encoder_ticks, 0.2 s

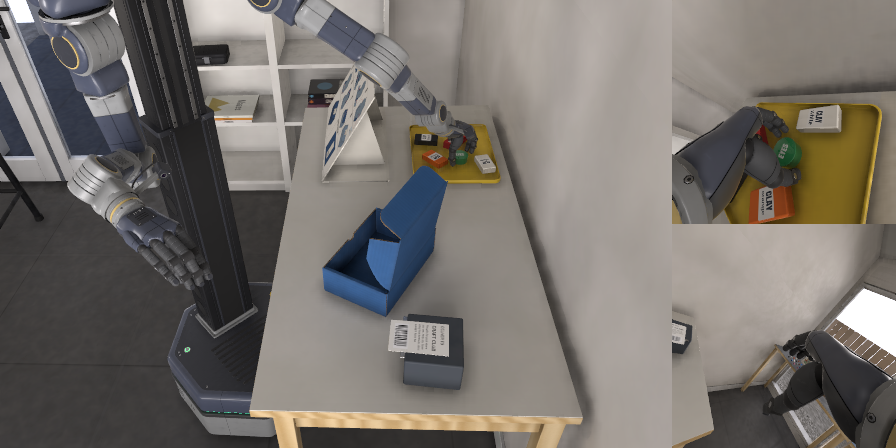R joints -19 2 50 116 43 -58 -41, 501 -291 1110, 58 7 -81, 81 11 58, 88, tips 15 -5 125, 21 98 126, 4 98 125, -12 99 122, -28 99 105. L joints 21 63 131 58 -61 2 -22, 322 639 823, 0 13 -99, 6 -99 -13, 60, tips 15 -8 124, 24 -83 125, 6 -84 125, -10 -40 66, -22 -39 60. Torso joints 738. Base. Camera 1172 -515 1768, -60 47 -65, 65 76 -5
1829,2066,2618,3370,2538,1384,1580,88,15,-5,125,21,98,126,4,98,125,-12,99,122,-28,99,105,2291,2764,3538,2703,1356,2070,1799,60,15,-8,124,24,-83,125,6,-84,125,-10,-40,66,-22,-39,60,738,0,0,2048

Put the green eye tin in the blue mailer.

1828,2066,2617,3371,2536,1384,1582,88,15,-5,125,21,98,126,4,98,125,-12,99,122,-28,99,105,2292,2757,3539,2695,1357,2080,1800,51,15,-13,124,24,-78,125,6,-79,125,-10,-40,66,-21,-39,59,738,0,0,2048
